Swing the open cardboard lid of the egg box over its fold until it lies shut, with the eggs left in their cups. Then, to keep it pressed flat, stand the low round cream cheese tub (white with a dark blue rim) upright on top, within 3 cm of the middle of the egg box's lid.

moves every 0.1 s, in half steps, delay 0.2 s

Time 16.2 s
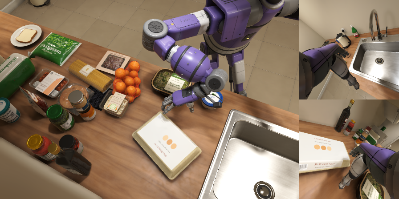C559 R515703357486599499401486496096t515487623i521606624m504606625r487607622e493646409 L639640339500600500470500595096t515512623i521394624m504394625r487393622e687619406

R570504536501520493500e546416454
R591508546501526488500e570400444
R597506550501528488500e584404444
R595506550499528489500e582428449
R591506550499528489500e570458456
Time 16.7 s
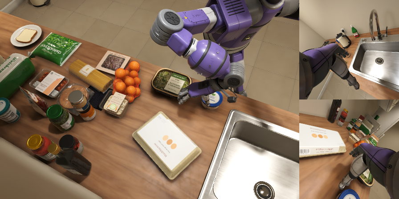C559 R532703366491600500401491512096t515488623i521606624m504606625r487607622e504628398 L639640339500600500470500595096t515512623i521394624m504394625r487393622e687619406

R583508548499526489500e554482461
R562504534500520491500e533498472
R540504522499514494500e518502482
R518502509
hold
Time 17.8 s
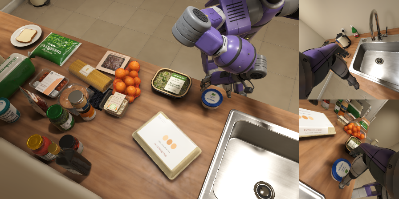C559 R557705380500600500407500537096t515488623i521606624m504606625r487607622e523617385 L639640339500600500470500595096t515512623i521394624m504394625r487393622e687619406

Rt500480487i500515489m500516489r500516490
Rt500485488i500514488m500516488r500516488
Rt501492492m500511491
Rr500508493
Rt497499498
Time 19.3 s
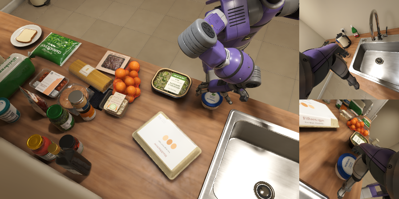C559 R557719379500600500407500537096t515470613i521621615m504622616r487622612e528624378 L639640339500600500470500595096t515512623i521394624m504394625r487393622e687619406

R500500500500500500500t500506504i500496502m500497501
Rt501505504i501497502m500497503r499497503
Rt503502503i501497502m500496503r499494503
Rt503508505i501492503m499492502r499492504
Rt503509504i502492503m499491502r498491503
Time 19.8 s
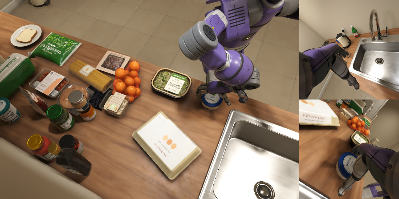C559 R556721379500600500407500537096t515475616i521617617m504619617r487621613e528625377 L639640339500600500470500595096t515512623i521394624m504394625r487393622e687619406

Rt498514505i502492503m499493502r498491503
Rt495519506i501491503m499495503r498491503
Rt494516504i500491502m500495502r500491502
Rt496512503i499491502m500494502r500491502
Rt496513502i499491502m500493502r501491501
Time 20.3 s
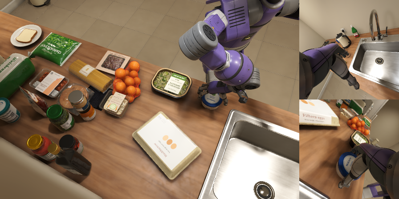C559 R556721379500600500407500537096t516491623i524606621m503609621r484607619e528625377 L639640339500600500470500595096t515512623i521394624m504394625r487393622e687619406

Rt495518502m500493501r501491501
Rt496521502i499491502m500492501
Rr501491501
Rm501492501
Rt499521503
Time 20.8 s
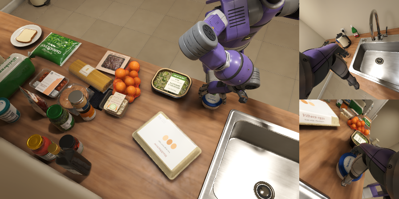C559 R557721379500600500407500537094t510495624i523603622m502605623r484601620e528625377 L639640339500600500470500595096t515512623i521394624m504394625r487393622e687619406

R500488500
R500472500
R499452498
R496432496
R488428490
R480436483
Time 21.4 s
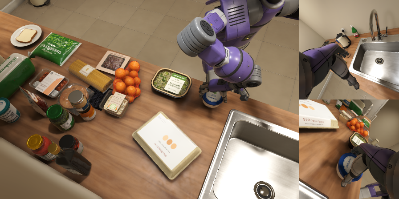C559 R556716379500600500407500537095t510493624i523603622m503604623r484601620e526622380 L639640339500600500470500595096t515512623i521394624m504394625r487393622e687619406

R480450483
R486466485
R493482490
hold
R500498500
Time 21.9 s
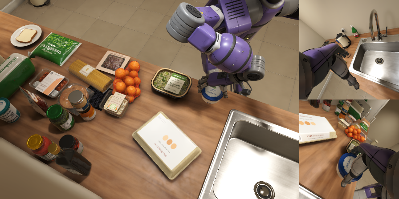C559 R553701376501600500407501537095t510493624i523603622m503604623r484601620e518616390 L639640339500600500470500595096t515512623i521394624m504394625r487393622e687619406

hold
hold
R487498487498498501500
R469498469498492501500e475518513
R448500450500488500500e467522519
R432500436501484502500e472508525
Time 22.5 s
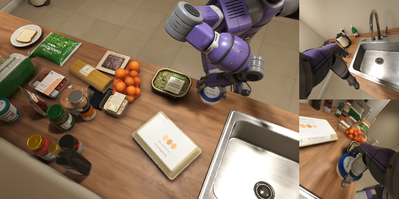C559 R550699373500600500407500536095t510493624i523603622m503604623r484601620e517617390 L639640339500600500470500595096t515512623i521394624m504394625r487393622e687619406

R423496427501482502500e473506527
R421496424498482501500e472516523
R421498424498482501500
R419498424499482503500
R419498424499482503500
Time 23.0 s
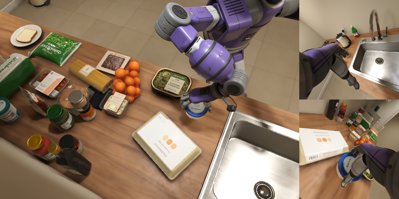C559 R531699355500600500402500521095t510493624i523603622m503604623r484601620e509621397 L639640339500600500470500595096t515512623i521394624m504394625r487393622e687619406

R420498422498482501500
R420498422498480501500
R424496424498482501500
R438506440498486501500
R460518462496490502500
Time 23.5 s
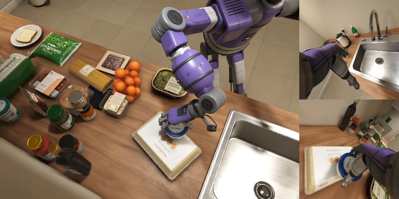C559 R509699334500600501400500504095t510493624i523603622m503604623r484601620e505626398 L639640339500600500470500595096t515512623i521394624m504394625r487393622e687619406

R480524479496494502500
R494522492
R499512498
hold
hold
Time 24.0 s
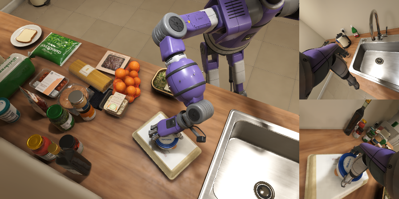C559 R501704327500600500400500498095t510493624i523603622m503604623r484601620e506629395 L639640339500600500470500595096t515512623i521394624m504394625r487393622e687619406

R502500499t499520503i499492502m501493501r501492501
Rt499509502i500497501m500497501r500496501
Rt500499500i500501500m500501500r500501500
R500498500
R500494500t500499500i500501500m500501500r500502500
R500490500t500499500i500502500m500502500r500502500
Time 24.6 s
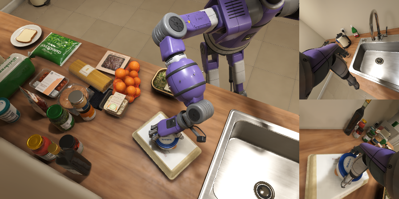C559 R502704327500600499400500498096t510491624i523604622m503606623r484602620e506629395 L639640339500600500470500595096t515512623i521394624m504394625r487393622e687619406

R500478500t500497499i500504499m500504500r500504500
R502464504t502490496i499508499m501507498r502510498
R512446519t503486493i498512495m501510495r502513496
R521430537t507485492i498510494m501510494r502512494e483482538
R529428553t504492495i499505496m501505496r502507496
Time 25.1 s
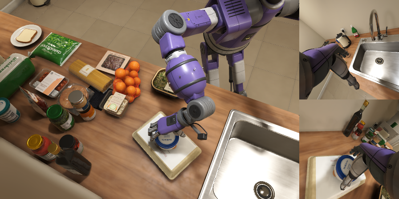C559 R502700327500600499400500498096t511487622i523610621m503610623r484608619e506627396 L639640339500600500470500595096t515512623i521394624m504394625r487393622e687619406

R533438560t501498499m500502499r501503498
R529454553
R520470535e500480522
R511484517t497501499e505482511
Rt500501499e504490503
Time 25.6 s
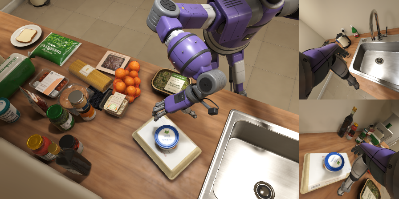C559 R509682340500600499400500498096t515474616i521619616m504619617r487620614e501623407 L639640339500600500470500595096t515512623i521394624m504394625r487393622e687619406

hold
hold
R500502500
hold
hold
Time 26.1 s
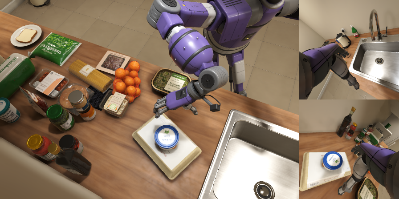C559 R510681342500600499400500498096t515476615i521619616m504619618r487620614e502620408 L639640339500600500470500595096t515512623i521394624m504394625r487393622e687619406

hold
hold
hold
hold
hold
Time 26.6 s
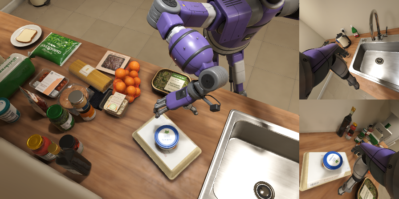C559 R510681342500600499400500498096t515476615i521619616m504619618r487620614e502620408 L639640339500600500470500595096t515512623i521394624m504394625r487393622e687619406

hold
hold
hold
hold
hold
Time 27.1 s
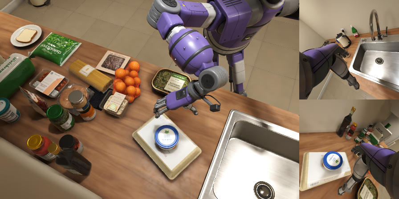C559 R510681342500600499400500498096t515476615i521619616m504619618r487620614e502620408 L639640339500600500470500595096t515512623i521394624m504394625r487393622e687619406

done
